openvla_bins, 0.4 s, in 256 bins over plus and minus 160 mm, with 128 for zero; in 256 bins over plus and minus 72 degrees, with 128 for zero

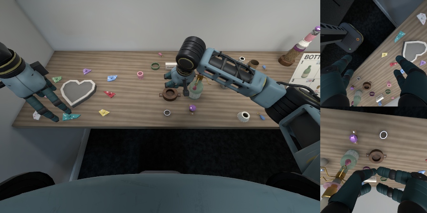R 81 -99 597, -2 22 98, -100 8 -4, 0, tips 1 0 132, 19 13 106, -19 13 106, -19 -13 105. L -320 -14 410, 0 50 87, -67 -64 37, 96, tips 18 56 131, 19 -56 131, -19 -56 131, -19 56 131. Base. Head 0 60. Camera 680, 0 -50 -87

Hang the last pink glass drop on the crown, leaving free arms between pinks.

128 128 127 128 128 128 0 128 128 128 128 128 128 128 128 128 128 128 128 128 129 127 128 128 128 218 128 128 128 128 128 128 128 128 128 128 128 128 144 128 128 128 128
